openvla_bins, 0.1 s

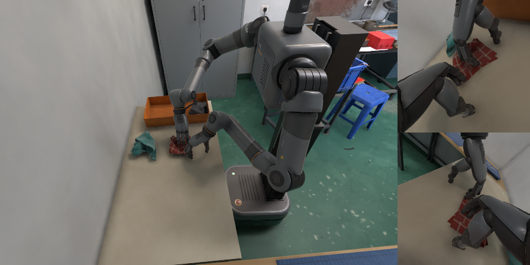R -71 24 1050, 5 68 73, 8 73 -68, 63, tips 17 7 124, 27 87 124, 6 87 124, -16 87 121. L 0 95 973, 11 76 64, 99 -13 -2, 62, tips 16 -7 123, 27 -86 125, 6 -86 125, -16 -86 121. Base. Camera 780, -4 -70 -71

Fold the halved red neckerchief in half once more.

128 126 130 128 128 128 166 128 128 128 128 128 128 128 128 128 128 128 128 128 128 128 128 128 128 165 128 128 128 128 128 128 128 128 128 128 128 128 128 128 128
